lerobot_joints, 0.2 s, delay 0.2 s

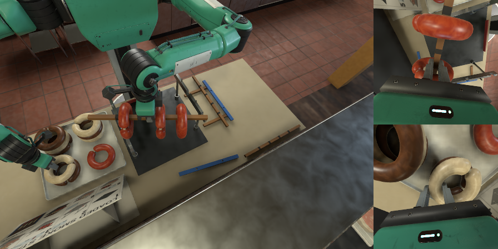R joints 88 78 -119 107 -100 61 74, 459 -488 61, 0 0 -100, 68 73 1, 31. L joints 92 10 -80 87 92 -100 -37, 572 -56 342, -1 -1 -100, -91 40 0, 13. Torso joints 684. Base. Camera 885 -121 864, -39 27 -88, 45 89 7
{"right_j1.pos": 88.4, "right_j2.pos": 78.5, "right_j3.pos": -118.6, "right_j4.pos": 107.1, "right_j5.pos": -100.1, "right_j6.pos": 61.1, "right_j7.pos": 74.3, "right_grip.pos": 28, "left_j1.pos": 92.4, "left_j2.pos": 9.9, "left_j3.pos": -80.0, "left_j4.pos": 86.7, "left_j5.pos": 92.0, "left_j6.pos": -99.8, "left_j7.pos": -36.6, "left_grip.pos": 12, "t1.pos": 684.1, "forward.pos": 0.0, "left.pos": 0.0, "turn_left.pos": 0.0}

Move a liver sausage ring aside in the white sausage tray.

{"right_j1.pos": 87.4, "right_j2.pos": 78.1, "right_j3.pos": -118.8, "right_j4.pos": 106.6, "right_j5.pos": -100.5, "right_j6.pos": 59.7, "right_j7.pos": 74.2, "right_grip.pos": 0, "left_j1.pos": 92.6, "left_j2.pos": 9.8, "left_j3.pos": -79.9, "left_j4.pos": 86.6, "left_j5.pos": 92.1, "left_j6.pos": -100.1, "left_j7.pos": -36.5, "left_grip.pos": 0, "t1.pos": 684.4, "forward.pos": 0.0, "left.pos": 0.1, "turn_left.pos": 0.0}
